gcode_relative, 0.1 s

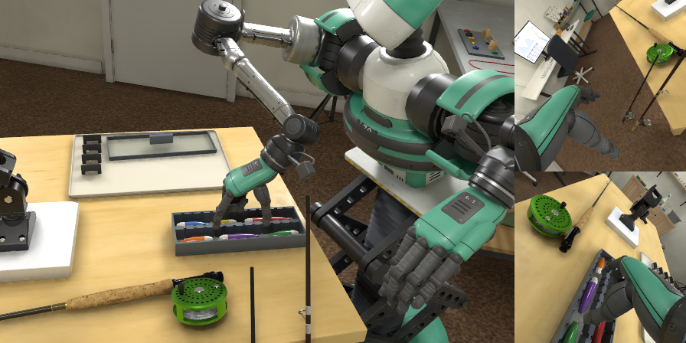R 434 -1 795, 0 0 -100, 96 -28 0, 60, tips 15 -4 124, 15 97 125, 6 43 74, -10 41 63, -22 40 57. L 387 400 967, -1 1 -100, -100 0 1, 96, tips 15 12 123, 21 -106 124, 4 -106 125, -13 -107 122, -28 -104 102. Base. Camera 867 733 1428, -45 -73 -52, -87 48 9

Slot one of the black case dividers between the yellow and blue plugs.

T1 G91 G1 X0.2 Y-0.1 Z0.5 A0.0 B0.0 C0.0 S59.7
T1 M100 (ring) 0.3 -0.1 1.5
T1 M100 (little) 0.8 -1.1 1.3
